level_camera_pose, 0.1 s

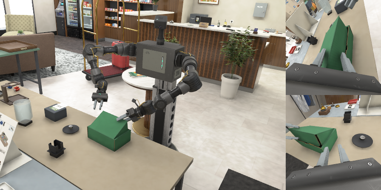R -284 769 1489, -5 47 -88, -100 0 6, 29. L -105 769 1323, -86 51 0, 40 68 62, 49. Base. Camera 904, 2 40 92, 100 -5 0
R429692622495547412400500506029 L474692581414551500540568562049 B500500500

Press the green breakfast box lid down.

L474693580413549498538570560051
